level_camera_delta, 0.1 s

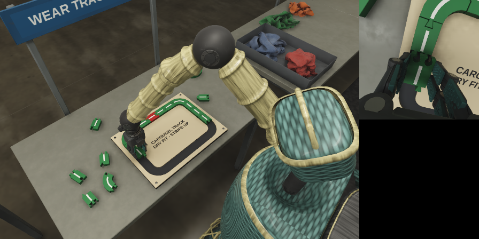R -196 1025 643, 0 100 0, 74 0 67, 43. Base. Camera 1090, 0 78 63, 100 0 0

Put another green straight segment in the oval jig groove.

R500501499500500500491 B500500500
